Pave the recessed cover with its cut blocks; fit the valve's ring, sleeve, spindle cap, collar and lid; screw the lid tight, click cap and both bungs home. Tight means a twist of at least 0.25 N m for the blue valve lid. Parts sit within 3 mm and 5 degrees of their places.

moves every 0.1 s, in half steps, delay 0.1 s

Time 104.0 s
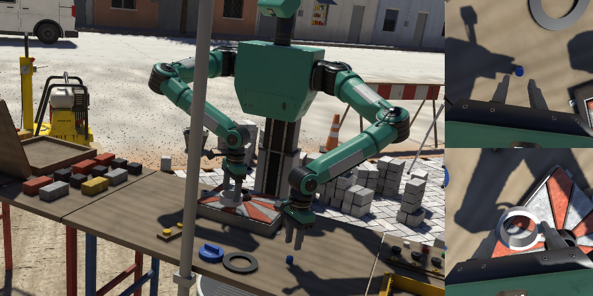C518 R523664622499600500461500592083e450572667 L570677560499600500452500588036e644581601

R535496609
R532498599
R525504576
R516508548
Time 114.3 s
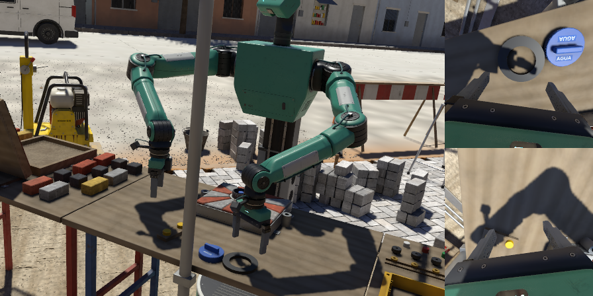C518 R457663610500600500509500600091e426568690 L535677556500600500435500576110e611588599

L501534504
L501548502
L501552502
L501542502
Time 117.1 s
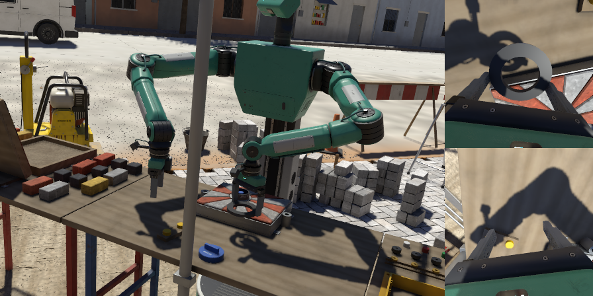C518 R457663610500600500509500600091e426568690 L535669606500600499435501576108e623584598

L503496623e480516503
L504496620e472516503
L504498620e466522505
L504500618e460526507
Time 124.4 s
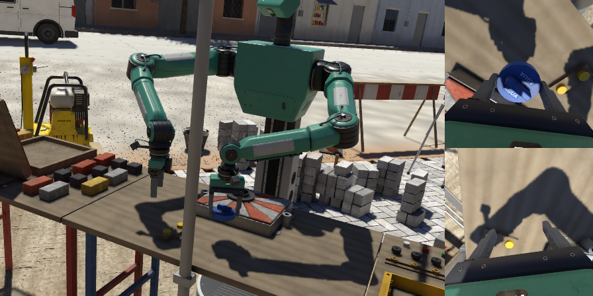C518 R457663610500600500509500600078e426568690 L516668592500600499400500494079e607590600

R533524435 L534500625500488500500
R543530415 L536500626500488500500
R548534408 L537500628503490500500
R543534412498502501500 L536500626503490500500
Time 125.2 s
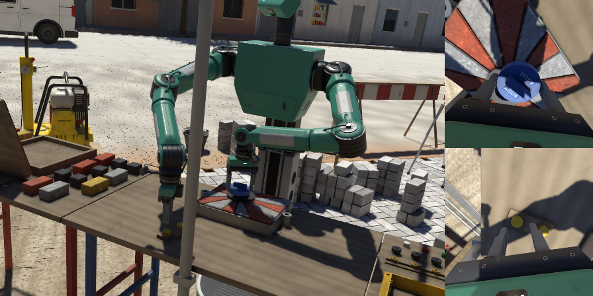C518 R471675582500600501510499600042e454583668 L531669645500600500403500478079e612598603

L507506530e496512505
Le498502501
hold
hold
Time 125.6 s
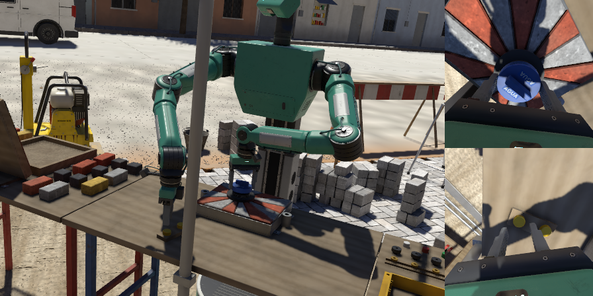C518 R471675581500600500509500600042e455584667 L533670653500600500403500477079e611601604

hold
hold
hold
R500498503
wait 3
L501504502
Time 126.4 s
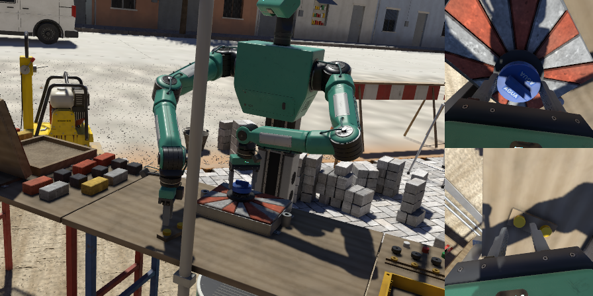C518 R471676581500600500509500600042e455584667 L533670653500600500403500477079e611601604

L501512502
L501514502
L501512502
L502506503
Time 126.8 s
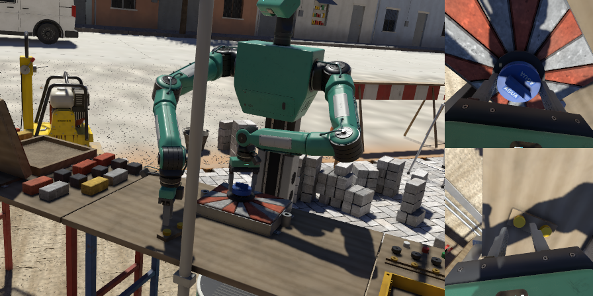C518 R471676581500600500509500600042e455584667 L533673652500600500403500477079e611602604

L502504503500508500500
L502504503500550500500
L502504503500594500500e482462486
L502504503499616498500
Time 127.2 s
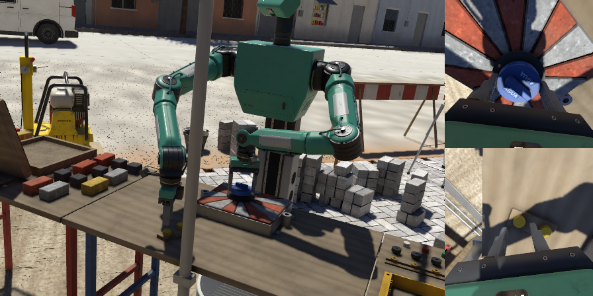C518 R471675582500600500509500600042e455584667 L533673652500600500400500503079e610601604

L502504503499618498500
L502504503499620498500e470450487
L502504503499620498500
L502504503498618497500
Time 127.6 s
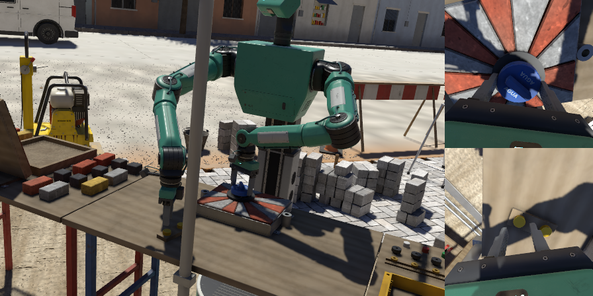C518 R471676581500600500509500600042e455584667 L533673652499600500439499579079e605590600

R500496503 L502504503496618498500e468454494
L502504503496618498500
L502502503496620498500e463450498
L502502503496622498500
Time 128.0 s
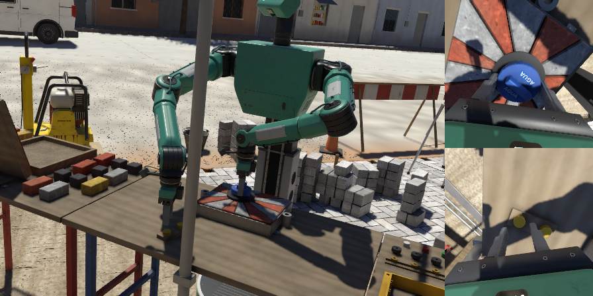C518 R471675581500600500509500600042e455584667 L533673653500600501524499597079e599580599

L502502503496618501500e461454505
L502502503496620501500
L501502502497618502500
L501502502498618501500
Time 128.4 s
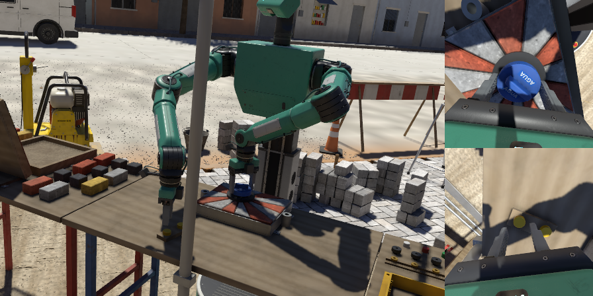C518 R471675582500600500509500600042e454584667 L533673653501600500591499542079e591569599

L501502502498620501500e479476506
L501502502498618501500e488488504
L501502502498618501500e500502500
L501502502498618501500e498500501
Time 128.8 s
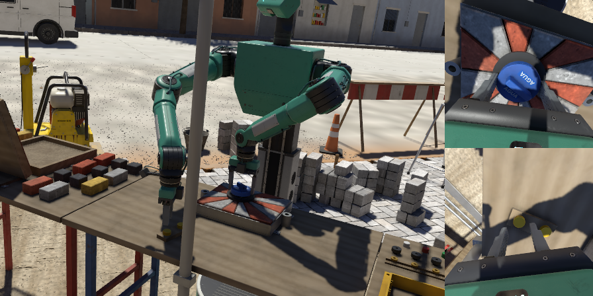C518 R471675582500600500509500600042e455584667 L533673653500600500589500455079e587563601

L501502502500618500500e503508500
L500502503500620500500e498502501
L500502503499612498512e500506500
L500502503499568498500
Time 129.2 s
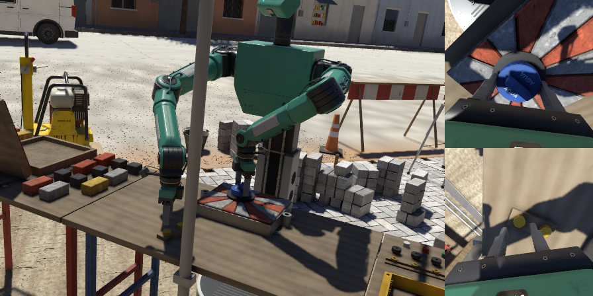C518 R471675581500600500509500600042e454584667 L533673652500600500521500402079e587563601

L500502503498522501500
hold
L503498500500492500500
L503498500500450500500
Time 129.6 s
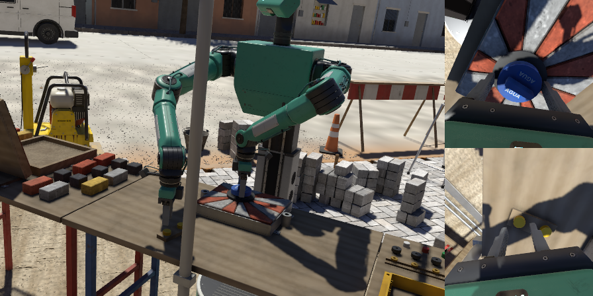C518 R471675582500600500509500600042e455584667 L533674653499600500502500400091e587563601

L501498502500406500500
L501498502500386500500
L501500502501382502500
L501500502501382502500
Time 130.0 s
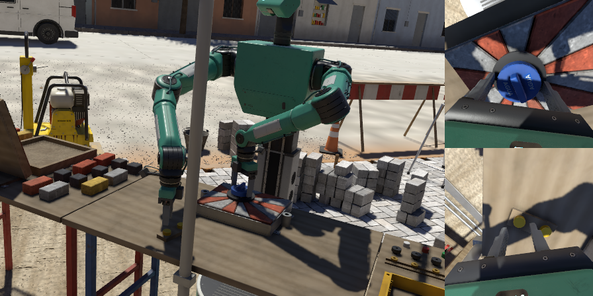C518 R471675581500600500509500600042e455584667 L533674653500600500566500425091e592570599

L501500502501382502500e530544500
L501500502498384501500
L501498502498384501500
L501498502501382502500
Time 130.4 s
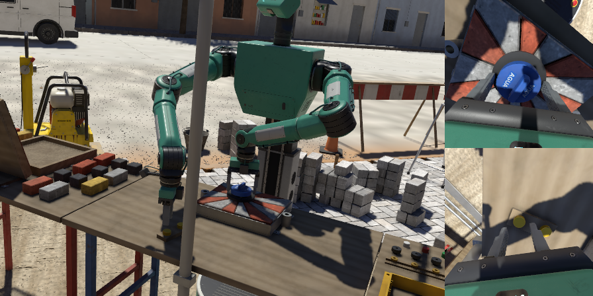C518 R471675582500600500509500600042e454584667 L533674652500600500600500493091e599580599

L502500503501380502500
L501500502501384502500e526546511
L501500502498382501500
L500498503498382501500
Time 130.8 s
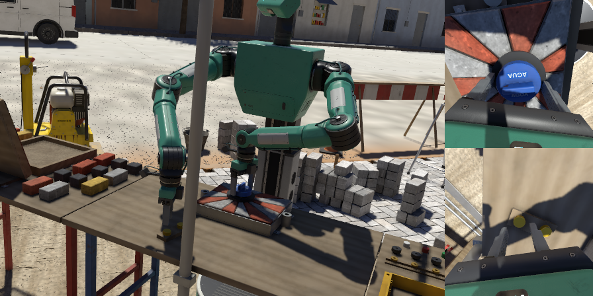C518 R471675581500600500509500600042e454584667 L533674652500600500559500581091e606591601

L501498504501382502500e524546515
L501500502501380502500
L501500502498382501500
L501500502498382501500
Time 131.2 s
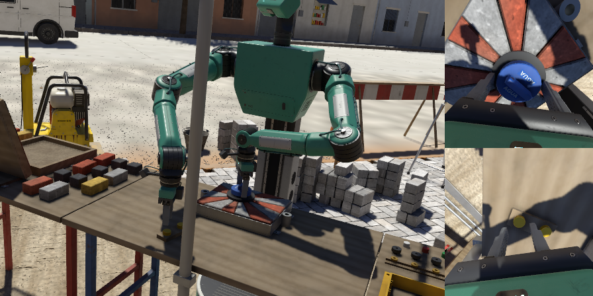C518 R471675582500600500509500600042e454584667 L533674653500600500473500596091e611602604

L501498502500382500500e520546523
L501498502500384500500
L500500503498382501500
L500500503498382501500
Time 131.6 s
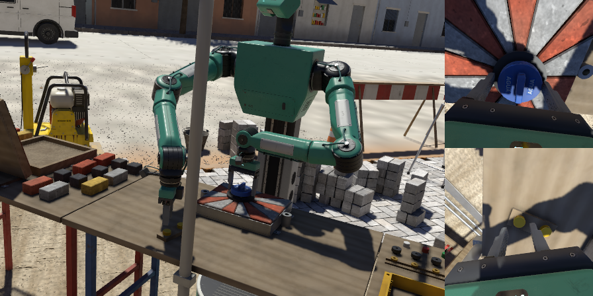C518 R471675581500600500509500600042e454584667 L533674653500600500408500539091e615613610

L501500502500392503481e516542531
L501500502500434503500
L501498502500478500500
hold
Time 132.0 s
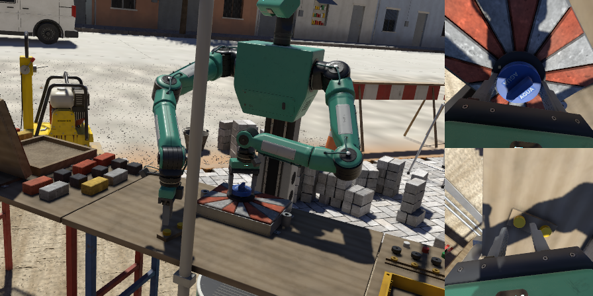C518 R471675582500600500509500600042e455584667 L533674653499600500403499477079e619622616

L504498502499508498500
L504498502499550498500
L504498502500596497490
L504498502499618496500
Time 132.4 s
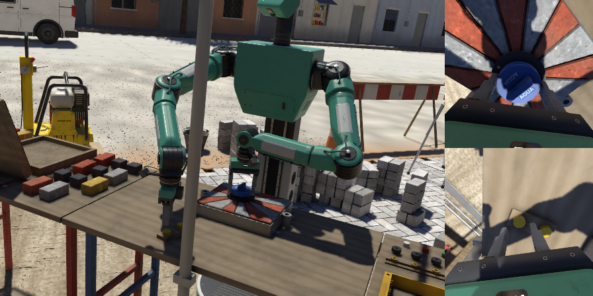C518 R471675582500600500509500600042e455584667 L533674653499600500400499501079e618620615

L504498502498616497500
L504498502498586497500e481456475
L504498502498558497500
L504498502498544497500
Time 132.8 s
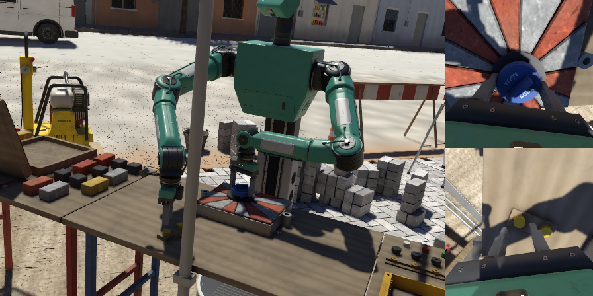C518 R471675581500600500509500600042e455584667 L533674653499600501426498567079e615611609

L504498502498542497500
L504498502498540497500
L504498502496546498500
L504498502496576498500
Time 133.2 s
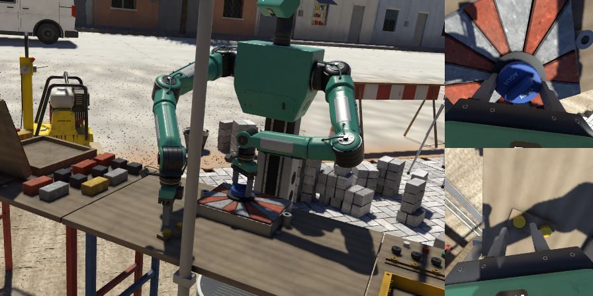C518 R471675581500600500509500600042e455584667 L533674653499600501449498586079e614607607

L504498502496604498500
L504498502495616496500e466444478
L504496502494622499500
L504496502494620499500
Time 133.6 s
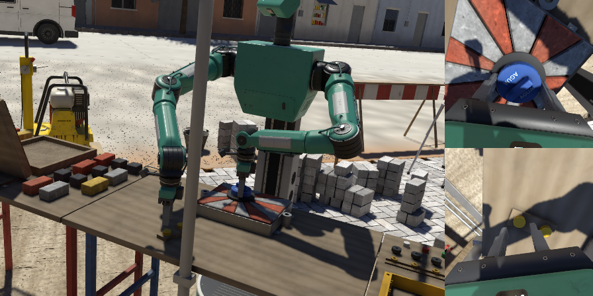C518 R471675581500600500509500600042e454584667 L533674653499600502523498597079e610599603

L503496500494620499500
L503496500494620502500
L501496502494620502500e467444490
L501496502495620504500
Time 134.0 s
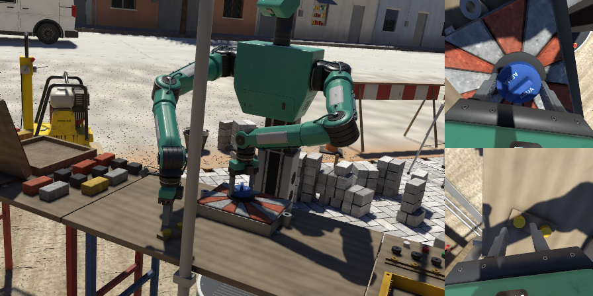C518 R471675582500600500509500600042e454584667 L533674653501600502590498543079e604588600

L501496502497622502500
L501496502497618502500
L501496502500616503500
L501496502500618503500
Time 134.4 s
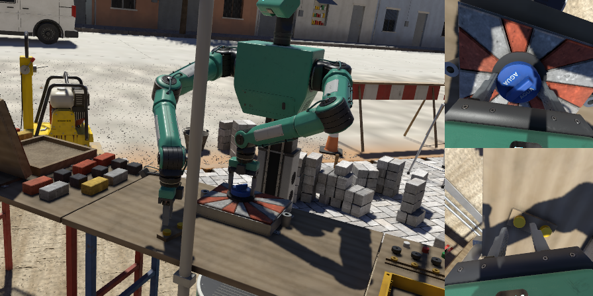C518 R471675581500600500509500600042e454584667 L533674653501600500589499455079e596577599

L501496502500620500500e468446501
L500496503500620500500
L500494503500610500500
L500494503500568500500
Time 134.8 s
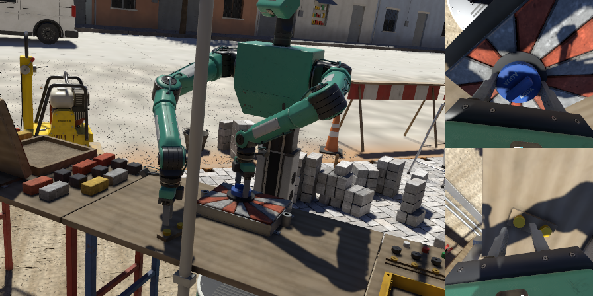C518 R471675581500600500509500600042e454584667 L533674652500600500521500402079e589567600

L500494503500524500500
hold
hold
L500494503500500500512
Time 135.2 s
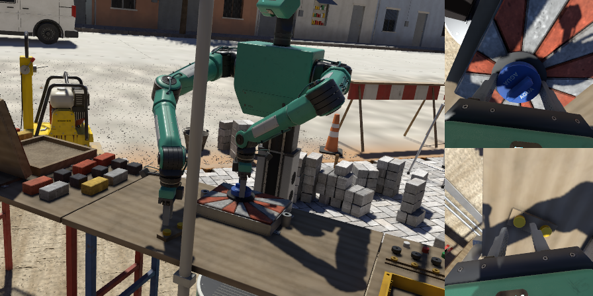C518 R471675581500600500509500600042e454584667 L533674652500600500501500400079e587564601

hold
hold
hold
L503500500500490500500
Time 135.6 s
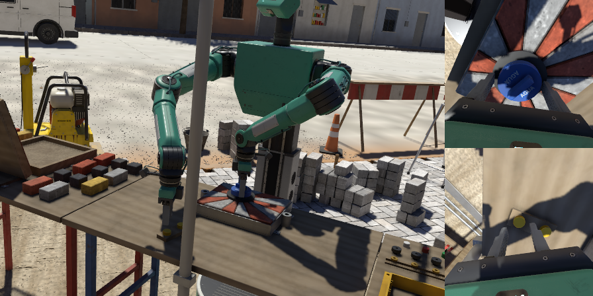C518 R471675582500600500509500600042e454584667 L533674653500600500500500400091e587564601

L503500500500448500500
L503500500500406500500
L501500502501388502500e531540494
L502498503501384502500
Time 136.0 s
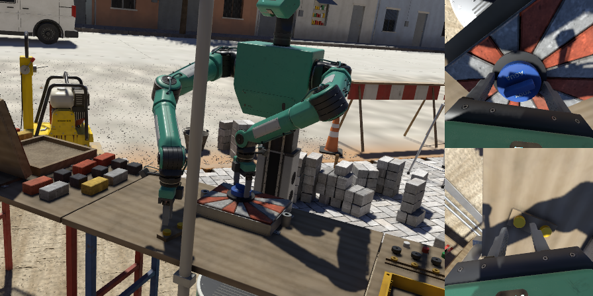C518 R471675582500600500509500600042e454584667 L533674653500600500547500412091e590568600

L502498503500380500500
L501500502500382500500
L501500502500382503500
L501500502500384503500e530542503
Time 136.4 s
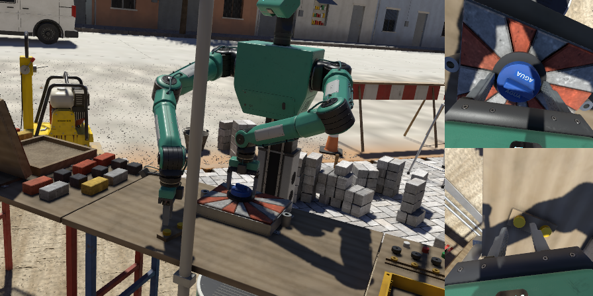C518 R471675582500600500509500600042e455584667 L533674653500600500598500482091e597578599

L501498502500382500500
L500498500500384500500
L501500502500382503500
L502500503500382503500
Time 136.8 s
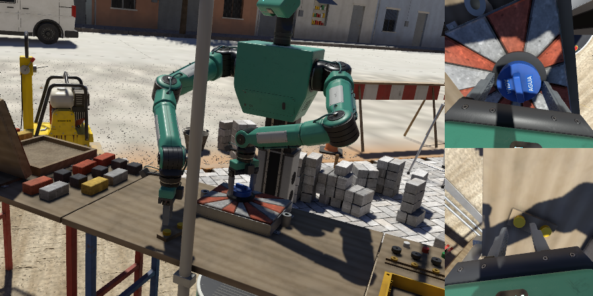C518 R471675582500600500509500600042e455584667 L533674653500600500582500557091e603588600

L502500503500382500500e524546512
L501498502500384500500
L500498500498384501500
L501500502500380503500
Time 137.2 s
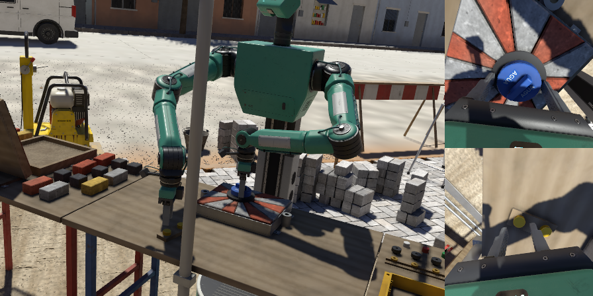C518 R471675582500600500509500600042e454584667 L533674653500600500496500600091e609599603

L501500502500382503500e521546521
L501498502500382500500
L500498503500384500500
L500500503500382500500
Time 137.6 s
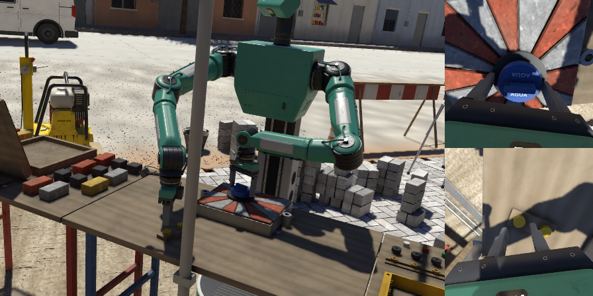C518 R471675581500600500509500600042e454584667 L533674653500600500419500559091e614610608

L501500502498380501500
L501500502498392501481e515542529
L502500503498434501500
L504498502500478500500
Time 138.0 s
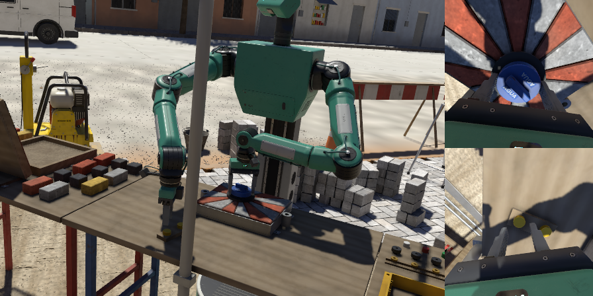C518 R471675582500600500509500600042e455584667 L533674652500600500401500486079e618621615

hold
L502498503500510500500
L502498503500552500490
L502498503499596498500
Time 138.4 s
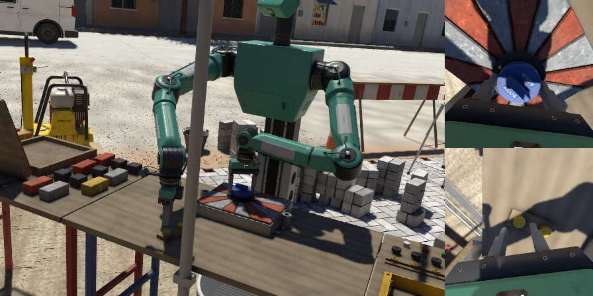C518 R471675582500600500509500600042e455584667 L533674652500600500401500483079e619622616

L502498503499614498500
L502498503499620498500e479444466
L504498502499620498500
L504498502499622498500
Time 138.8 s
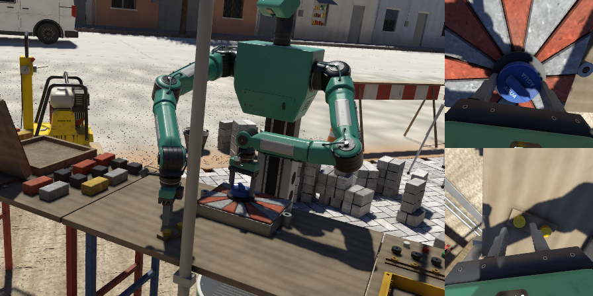C518 R471675581500600500509500600042e455584667 L533674652499600500422499562079e615612610

L504498502498622497500
L504498502498620497500e471442475
L504498502496622498500
L504498502496620498500
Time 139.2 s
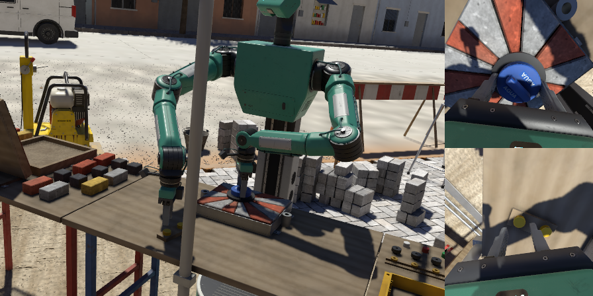C518 R471675581500600500509500600042e454584667 L533674653499600501501499600079e611601604

L504498502496620498500
L504496502494620499500
L503496500494620499500e466444488
L503496500496620501500
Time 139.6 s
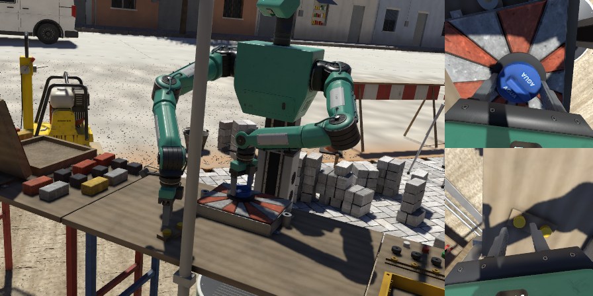C518 R471675581500600500509500600042e454584667 L533674653500600501579499561079e605591601

L503496500497618502500
R502498503 L503496500497618502500
L501496502497620502500
L501496502498620501500e466444498
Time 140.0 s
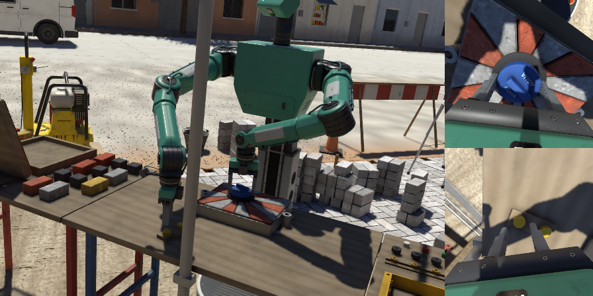C518 R471675582500600500509500600042e454584667 L533674653501600500597499475079e598580599

L501496502498616501500
L501496502500616500500
L500496503500616500500
L500496503500610500512
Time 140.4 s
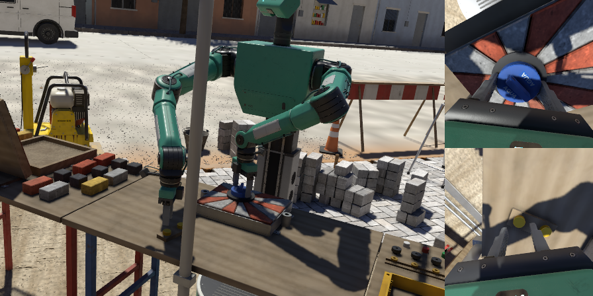C518 R471675582500600500509500600042e454584667 L533675653500600500552500414079e591570600

L500496503500568500500
hold
L501498502500504500500
L503498500500492500500
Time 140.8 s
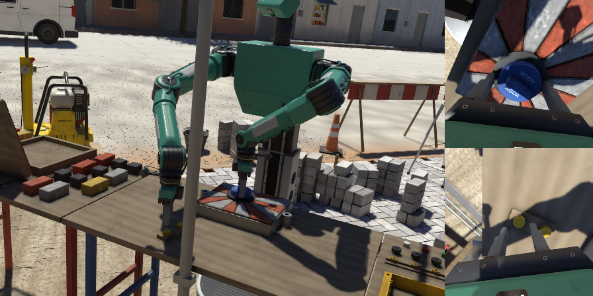C518 R471675582500600500509500600042e454584667 L533674653500600500501500400091e587564601

L503498500500450500500
L501500502500404500500e524534495
L501500502500386500500
L501500502500384500500
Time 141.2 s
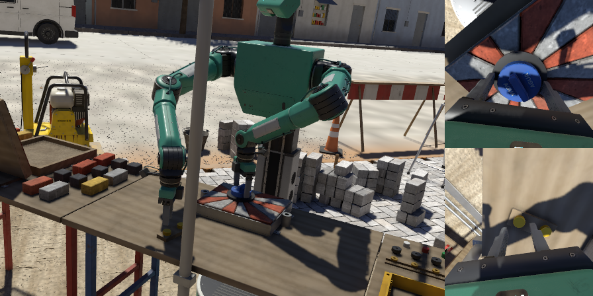C518 R471675582500600500509500600042e454584667 L533674653500600500548500412091e590568600

L501498502498382501500
L501498502500380503500
L501500502501382502500e533544500
L503500500501384502500
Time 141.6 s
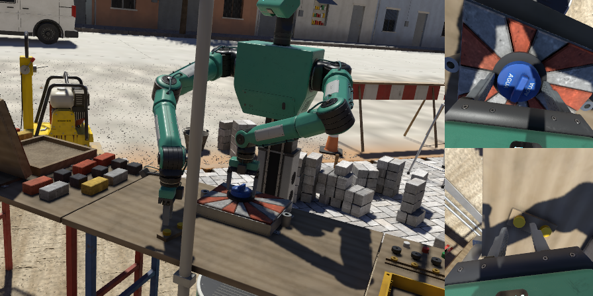C518 R471675582500600500509500600042e454584667 L533674653500600500598500482091e597578599

L501498502500384500500
L501498502500382500500
L501500502498382501500
L501500502498382501500e526544511
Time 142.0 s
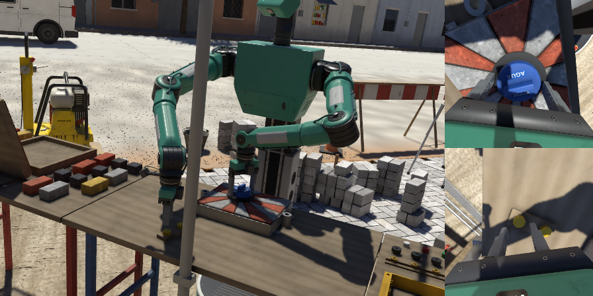C518 R471675582500600500509500600042e454584667 L533674652500600500576500565091e604589600

L501500502500382503500
L501500502500382503500
L502500503500382500500e522546516
L500498503500382500500
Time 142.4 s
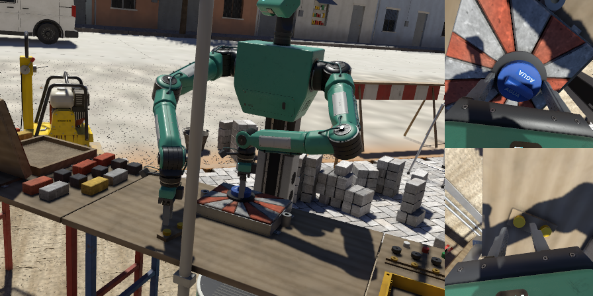C518 R471675582500600500509500600042e455584667 L533674653500600500496500600091e610599603

L500498500498382501500
L501498502498384501500
L502500503501382502500
L502500503501382502500e518546527
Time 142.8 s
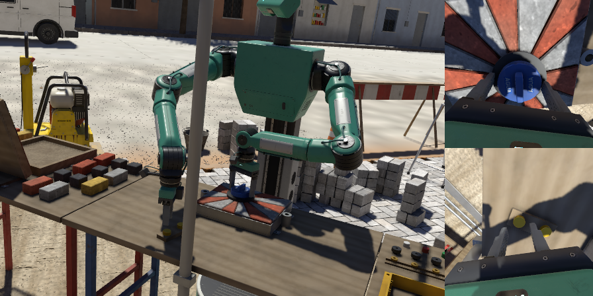C518 R471675582500600500509500600042e455584667 L533674653500600500419500559091e614610608

L501500502498382501500
L498498501498390501500
L500498503500432500500
L501500502500478500500
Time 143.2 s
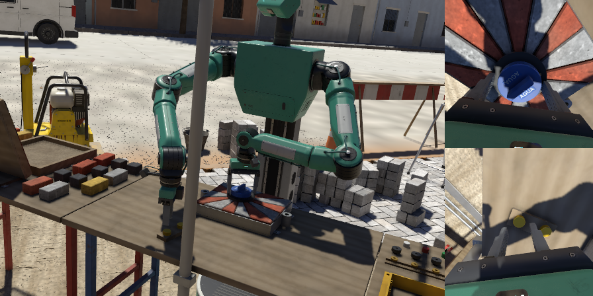C518 R471675582500600500509500600042e454584667 L533674653500600500402500481091e618621615

hold
hold
L500498503500500500481
hold
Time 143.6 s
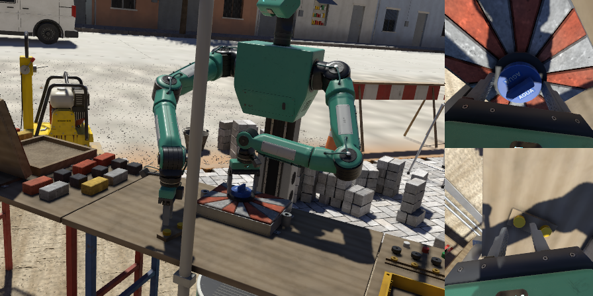C518 R471675582500600500509500600042e455584667 L533674652500600500403500477089e619622616

hold
hold
L502498503500508500500
L502498503499550498490
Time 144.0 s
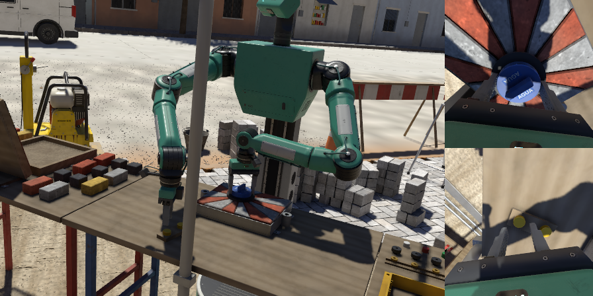C518 R471675582500600500509500600042e454584667 L533674652500600500403500477079e619622616

L502498503499594498500
L502498503499614498500e481444465
L504498505499620498500
L504498505499618498500
